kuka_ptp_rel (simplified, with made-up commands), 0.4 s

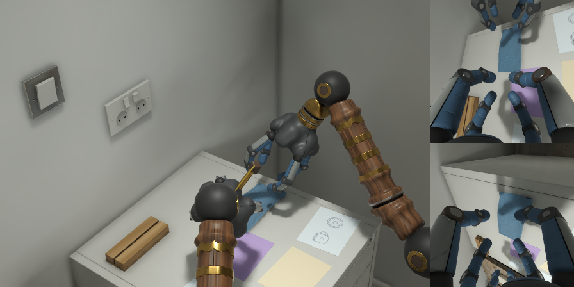R joints -13 22 27 114 13 -111 -147, 718 -251 850, 44 27 -86, -73 66 -16, 74, tips 0 -47 179, 47 0 179, 0 47 179, -47 0 179. L joints 43 44 -78 113 49 -68 97, 696 -46 875, 39 -60 -69, -78 -62 10, 42, tips 0 31 179, 31 0 179, 0 -31 179, -31 0 179. Torso joints 266. Camera 66 759 1775, 52 -64 -57, -80 -60 -5

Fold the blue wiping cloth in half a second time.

R: PTP_REL {A1 -2.51, A2 5.54, A3 -7.74, A4 -8.14, A5 -18.51, A6 -0.28, A7 4.90}
R: GRIP(74.2)
L: PTP_REL {A1 6.81, A2 -1.14, A3 4.05, A4 -5.40, A5 18.56, A6 2.84, A7 -11.48}
L: GRIP(42.1)
